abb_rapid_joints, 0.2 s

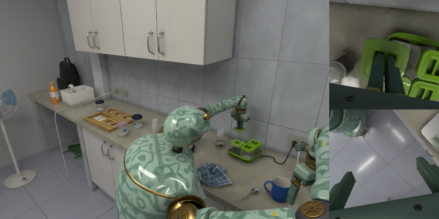R joints 139 37 -107 94 -94 119 -86, 468 -182 284, -8 5 -100, 98 17 -7, 100. L joints 104 49 -79 40 -143 113 -15, 609 563 154, 12 14 -98, 54 -84 -5, 5. Torso joints 280. Base. Camera -26 -672 818, 10 92 -37, 99 -12 -3
T_ROB_R: MoveAbsJ [138.6,36.9,-106.8,93.7,-94.3,118.6,-85.7], vmax, fine, tool0;
T_ROB_R: g_MoveTo 99.8;
T_ROB_L: MoveAbsJ [103.8,48.7,-79.1,39.7,-142.9,112.9,-14.9], vmax, fine, tool0;
T_ROB_L: g_MoveTo 4.8;
Set_torso [279.8];
Set_base [0.0,0.0,0.0];

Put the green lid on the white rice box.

T_ROB_R: MoveAbsJ [138.6,36.9,-106.8,93.8,-94.2,118.6,-85.6], vmax, fine, tool0;
T_ROB_L: MoveAbsJ [100.1,47.0,-77.7,42.5,-142.3,110.2,-8.9], vmax, fine, tool0;
T_ROB_L: g_MoveTo 0.0;
